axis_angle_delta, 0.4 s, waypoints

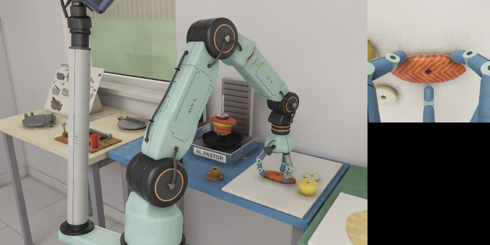R 391 -205 35, 1 0 -100, 64 77 1, 75, tips 0 -45 146, 39 23 146, -39 23 147. Base. Camera -677 -420 580, 84 45 -32, 46 -89 -2

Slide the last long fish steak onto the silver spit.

position: 0.0 0.0 -0.9; rotation: -0.33 -0.94 0.04 0.1; gripper: 6.6; thumb: 0.0 0.4 0.0; index: -0.5 -0.3 0.0; middle: 0.4 -0.3 0.0
base: 0.0 0.0 0.0
